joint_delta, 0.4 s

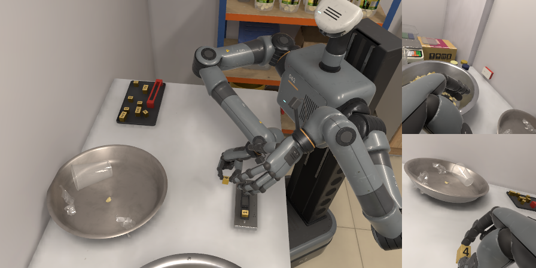R joints 92 27 -90 114 -126 101 -18, 418 39 98, 29 22 -93, 65 -76 3, 6, tips 16 31 123, 25 62 125, 6 45 63, -14 43 57. L joints 25 67 24 132 -115 96 -79, 479 221 416, 53 -57 -62, -70 -71 6, 96, tips 17 13 122, 29 -106 123, 6 -107 125, -18 -107 121. Torso joints 577. Base. Camera 815 662 1109, -29 -62 -73, -91 41 1

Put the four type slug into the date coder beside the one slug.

R548338503367534495513494t505521493i498479492m500500500r500500500 L499499499501499498500500 T501 B500500500
